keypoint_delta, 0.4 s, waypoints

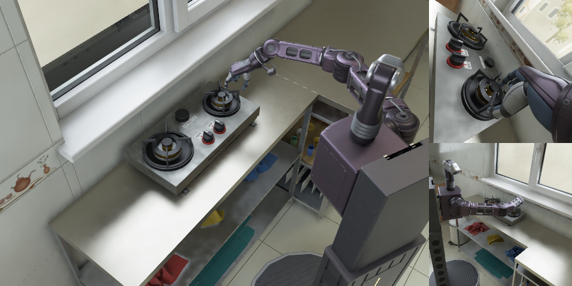R 77 1088 1267, -20 98 -2, -97 -20 -11, 35, tips 13 7 105, 13 71 106, 6 37 59, -9 34 51, -18 33 47. Base. Camera 1232, 0 74 67, 100 0 0

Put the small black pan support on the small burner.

R552462446525497492533511520t499501500i500500500m500500503r500500502l500499502 B500500500
